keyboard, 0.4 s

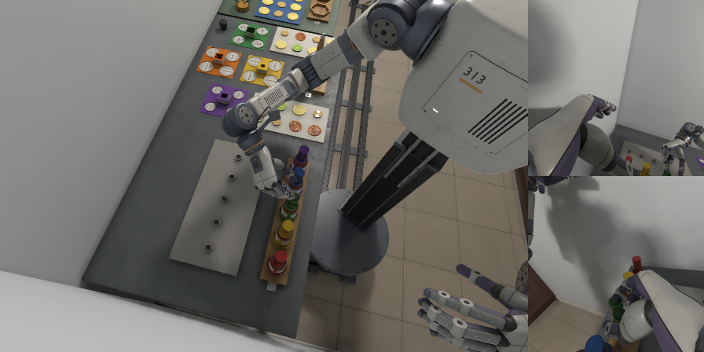R 110 698 323, 75 65 -12, -13 -4 -99, 20, tips 15 22 124, 19 70 125, 6 43 74, -10 40 66, -21 39 60. L 299 446 53, -58 52 63, 82 42 40, 96, tips 15 11 123, 21 -104 125, 4 -104 125, -13 -105 122, -28 -103 103. Base. Camera 860, 4 89 45, 100 -5 0

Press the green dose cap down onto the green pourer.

R> a6 r30 s1 e1 l1 z2 index -1 1 0
